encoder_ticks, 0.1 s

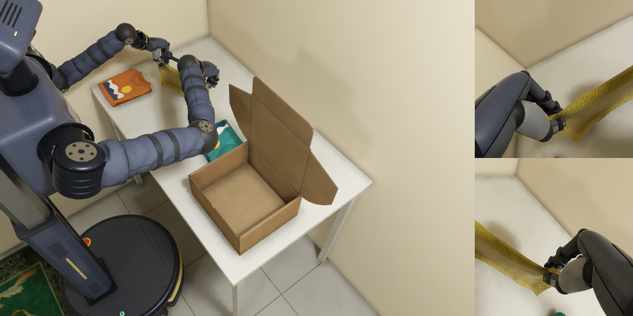R joints 68 2 -82 72 38 -58 56, 600 147 928, 2 12 -99, 91 40 7, 2, tips 15 34 125, 21 51 126, 4 51 125, -13 47 122, -28 49 110. L joints 12 35 -4 113 24 -79 30, 539 331 928, 9 -8 -99, -97 -23 -7, 2, tips 16 -29 124, 20 -46 124, 4 -46 125, -12 -47 122, -27 -49 109. Torso joints 746. Base. Camera 79 -804 1933, 34 48 -81, 81 -58 0
2821,2065,1110,2862,2485,1388,2680,2,15,34,125,21,51,126,4,51,125,-13,47,122,-28,49,110,2180,2443,2004,3331,2322,1146,2394,2,16,-29,124,20,-46,124,4,-46,125,-12,-47,122,-27,-49,109,746,0,0,2048

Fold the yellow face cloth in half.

2824,2068,1115,2864,2463,1381,2703,0,16,49,121,20,43,123,4,48,124,-13,47,122,-28,49,110,2208,2442,1992,3304,2334,1166,2369,0,16,-39,122,20,-41,123,4,-44,123,-12,-47,122,-27,-49,109,746,0,0,2048
